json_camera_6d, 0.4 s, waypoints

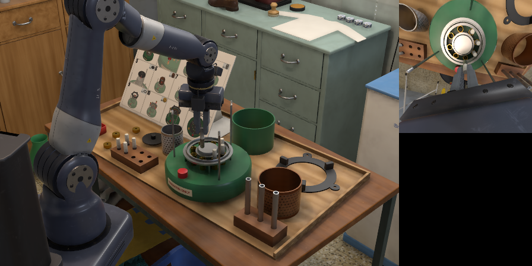R 7 -11 1486, 2 86 51, 97 10 -21, 10. Base. Camera 946, -2 -86 -51
{"arm": {"position": [0.007, -0.011, 1.486], "rotation": [0.233, -0.501, 0.833, 0.972, 0.101, -0.211], "gripper": 0.010}, "base": [0.000, 0.000, 0.000]}

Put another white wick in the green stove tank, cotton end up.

{"arm": {"position": [0.007, 0.011, 1.498], "rotation": [0.233, -0.502, 0.833, 0.972, 0.102, -0.211], "gripper": 0.000}, "base": [0.000, 0.000, 0.000]}
